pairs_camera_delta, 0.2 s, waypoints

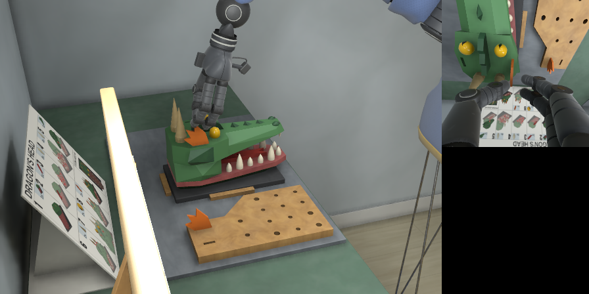R -51 -73 1291, -30 88 37, 28 45 -85, 20, tips 0 -22 176, 15 21 178, -15 20 178. Base. Camera 809, -3 -87 -49

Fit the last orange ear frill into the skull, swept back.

position x=+0 y=+12 z=-36 rotation rx=+0.4 ry=+0.0 rz=+0.0 grip=+1 thumb thumb_x=+0 thumb_y=+0 thumb_z=+0 index index_x=+0 index_y=+0 index_z=+0 middle middle_x=+0 middle_y=+1 middle_z=+0 | base forward=+0 left=+0 turn_left=+0.0
